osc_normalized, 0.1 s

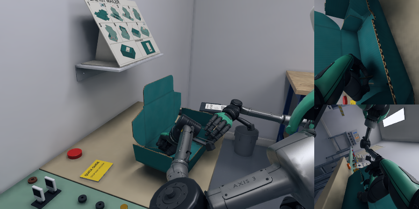R 402 -39 91, 25 75 -61, -47 65 60, 60, tips 15 9 125, 21 84 126, 4 85 125, -12 85 122, -28 87 109. L 515 112 24, 32 38 -87, -60 79 13, 0, tips 11 -35 108, 20 -48 107, 6 -47 63, -10 -43 55, -22 -42 51. Base. Camera 66 636 521, 63 -69 -37, -74 -68 1

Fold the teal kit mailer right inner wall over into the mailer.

[0.011, 0.004, 0.000, 0.000, 0.000, 0.000, -0.25, 0.000, 0.000, 0.000, 0.000, 0.000, 0.000, 0.000, 0.000, 0.000, 0.000, 0.000, 0.000, 0.000, 0.000, 0.000, 0.000, 0.000, 0.000, 0.000, 0.000, 0.000, 0.99, 0.000, 0.000, 0.000, 0.000, 0.000, 0.000, 0.000, 0.000, 0.000, 0.000, 0.000, 0.000, 0.000, 0.000, 0.000, 0.000, 0.000, 0.000]
